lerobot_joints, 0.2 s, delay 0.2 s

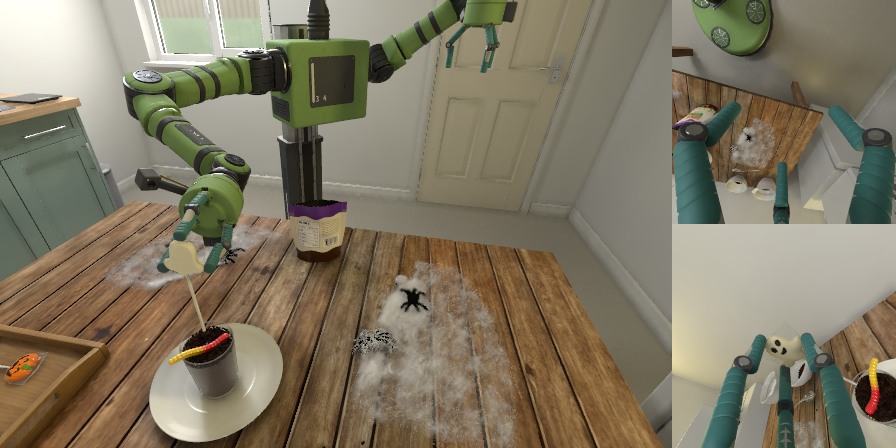R joints 86 71 -107 92 -19 -54 -37, 646 -527 1018, 88 -48 1, -43 -79 -44, 47. L joints 135 37 -108 87 -56 103 -132, 456 192 1158, 0 0 -100, 0 100 0, 102. Torso joints 678. Camera 1001 -543 1253, -71 46 -53, 53 85 0
{"right_j1.pos": 86.0, "right_j2.pos": 70.7, "right_j3.pos": -107.4, "right_j4.pos": 92.3, "right_j5.pos": -19.0, "right_j6.pos": -54.2, "right_j7.pos": -37.3, "right_grip.pos": 46, "left_j1.pos": 134.9, "left_j2.pos": 37.4, "left_j3.pos": -108.0, "left_j4.pos": 87.0, "left_j5.pos": -55.7, "left_j6.pos": 102.5, "left_j7.pos": -132.1, "left_grip.pos": 100, "t1.pos": 677.7}

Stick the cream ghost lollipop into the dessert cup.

{"right_j1.pos": 84.3, "right_j2.pos": 69.8, "right_j3.pos": -107.4, "right_j4.pos": 91.2, "right_j5.pos": -21.2, "right_j6.pos": -55.0, "right_j7.pos": -34.2, "right_grip.pos": 34, "left_j1.pos": 134.9, "left_j2.pos": 37.3, "left_j3.pos": -108.0, "left_j4.pos": 87.0, "left_j5.pos": -55.7, "left_j6.pos": 102.5, "left_j7.pos": -132.1, "left_grip.pos": 100, "t1.pos": 677.7}
